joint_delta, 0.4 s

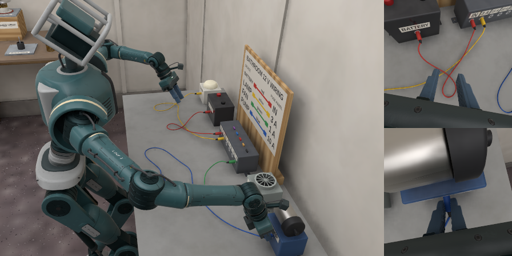R joints 75 58 -87 61 -92 54 3, 599 -491 54, 40 1 -92, 0 -100 -1, 11. L joints 53 76 -55 123 -105 61 16, 454 270 152, 46 -29 -84, -50 -86 2, 32. Torso joints 382. Base. Camera 179 -1159 957, 19 81 -56, 98 -21 3

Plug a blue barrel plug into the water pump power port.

R498507500513496494507489 L500501500500500500500500 B500500500
